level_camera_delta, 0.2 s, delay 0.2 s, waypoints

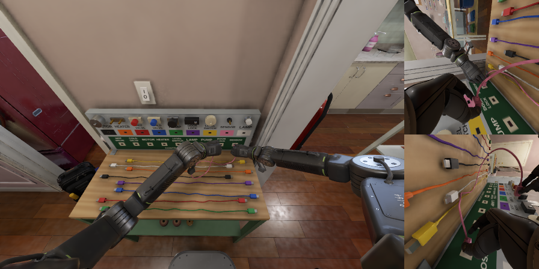R 190 599 469, 1 64 77, -100 0 1, 10, tips 13 23 104, 13 56 105, 6 36 59, -9 34 52, -18 33 46. L 50 495 401, 1 64 77, -100 0 1, 6, tips 13 -26 104, 13 -52 105, 6 -38 53, -9 -36 47, -18 -35 43. Base. Head 0 45. Camera 1462, 0 71 71, 100 0 0

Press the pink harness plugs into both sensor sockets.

R501500500501500500495t500504500i500496500m500501504r500500504l501500504 L500499500500499500494t500488496i502511496m500500500r501501500l501501501 B500500500 E501501
